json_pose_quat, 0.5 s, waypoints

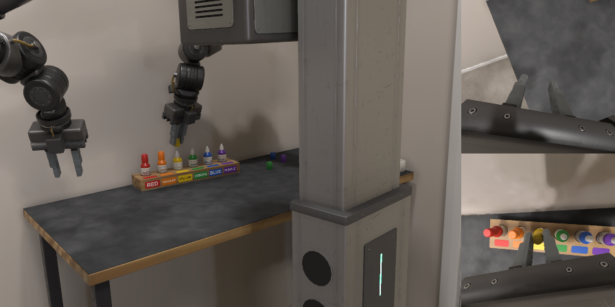R 604 -142 127, 38 2 -93, 6 -100 0, 18. L 450 274 148, 29 -24 -93, -63 -78 0, 38. Base. Camera -593 719 425, 72 -65 -23, -68 -74 -4
{"right": {"position": [0.604, -0.142, 0.127], "rotation": [0.005, -0.981, -0.028, -0.191], "gripper": 0.018}, "left": {"position": [0.450, 0.274, 0.148], "rotation": [0.064, 0.925, -0.329, 0.178], "gripper": 0.038}, "base": [0.000, 0.000, 0.000]}

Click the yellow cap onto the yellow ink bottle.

{"right": {"position": [0.602, -0.141, 0.115], "rotation": [0.005, -0.981, -0.028, -0.192], "gripper": 0.000}, "left": {"position": [0.449, 0.273, 0.148], "rotation": [0.064, 0.926, -0.328, 0.178]}, "base": [0.000, 0.000, 0.001]}
